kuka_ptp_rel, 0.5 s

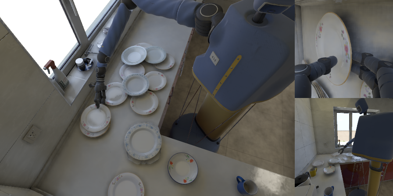R joints 74 69 -111 95 -12 13 -116, 779 -414 61, 44 58 -68, -42 -54 -73, 28, tips 0 -26 176, 15 24 178, -15 24 178. Torso joints 858. Base. Camera 752 350 1253, -23 -46 -86, -88 48 -2

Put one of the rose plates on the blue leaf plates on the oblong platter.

PTP_REL {A1 -0.65, A2 -1.17, A3 0.31, A4 -0.66, A5 0.43, A6 -0.47, A7 0.28}
GRIP(19.4)
SET_thumb({thumb_x 0.0, thumb_y 6.8, thumb_z 0.0})
SET_index({index_x 0.0, index_y -0.4, index_z 0.1})
SET_middle({middle_x 0.0, middle_y -0.4, middle_z 0.1})
SET_base({forward 0.0, left -0.1, turn_left -0.08})
